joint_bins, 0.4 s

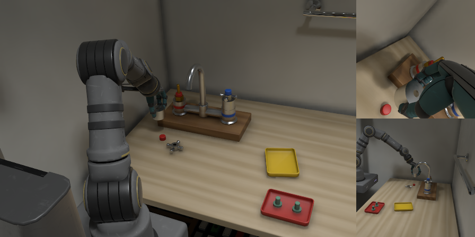R joints -27 22 -6 105 -27 21 42, 534 166 109, 0 0 -100, 100 5 0, 36, tips 13 14 105, 17 62 106, 3 63 106. Torso joints 461. Base. Camera -385 -404 763, 74 40 -54, 43 -90 -8

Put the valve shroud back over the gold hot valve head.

132 181 120 15 141 201 144 69 128 129 128 128 128 128 128 128 128 128 128 128 128
